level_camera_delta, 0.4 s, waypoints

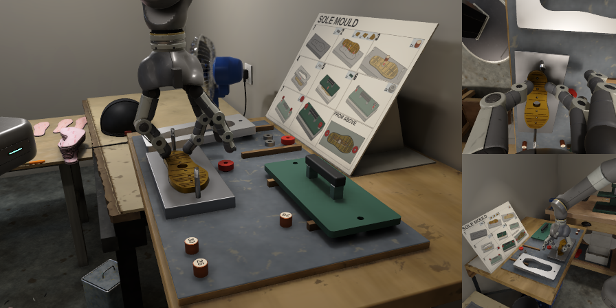R -110 269 743, 0 100 1, 95 0 32, 21, tips 0 -23 176, 30 95 176, 0 21 178, -30 95 176. Base. Camera 332, -1 36 93, 100 3 0

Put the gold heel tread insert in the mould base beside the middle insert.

R500500500500500501501t500495500i500524485m500504500r500530480 B500500500
